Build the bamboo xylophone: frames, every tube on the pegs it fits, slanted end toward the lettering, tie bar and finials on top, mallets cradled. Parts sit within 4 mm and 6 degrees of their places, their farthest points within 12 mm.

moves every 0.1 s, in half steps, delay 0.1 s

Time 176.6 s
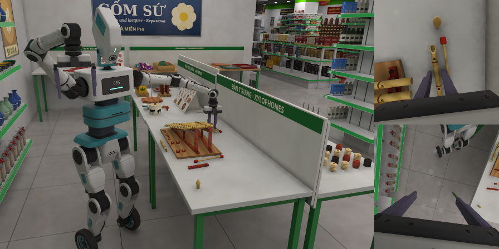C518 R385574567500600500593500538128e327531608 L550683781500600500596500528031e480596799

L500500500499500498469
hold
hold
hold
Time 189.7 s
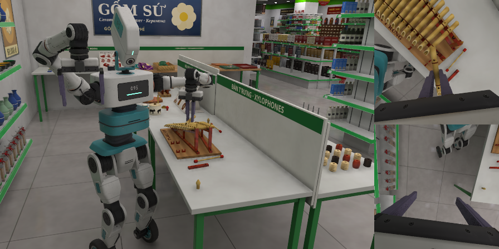C518 R402574536500600500596500527128e349531583 L510627662500600500590500457017e532581731

L545482541502570499500e492500549
L547490540502568499500
L547504540502568499500
L543518537499566498500
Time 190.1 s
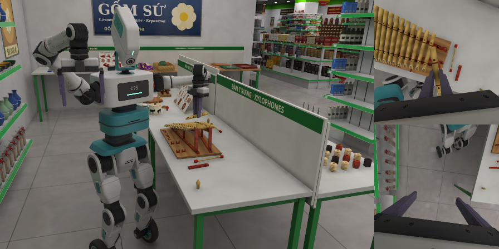C518 R402574536500600500596500527128e349531584 L520625671500600500557501418017e529582741

L534540531499554498500
L528554523499540498500
L515550514500524500500
L505536504500510500500
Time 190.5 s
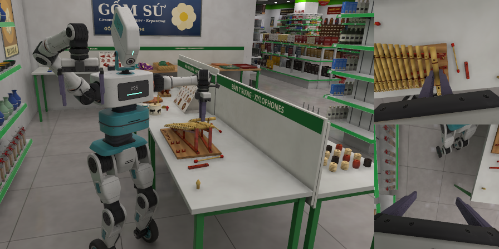C518 R402574536500600500596500527128e349531584 L526635676500600500529500404017e527586749

L500520500
hold
hold
hold
L498510501
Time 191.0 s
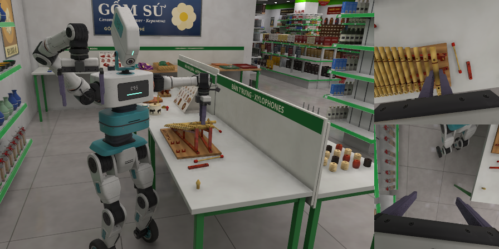C518 R402574536500600500596500527128e349531584 L526638676500600500528500404017e526587750

L497524502
L498532501
L500532500
L500528500
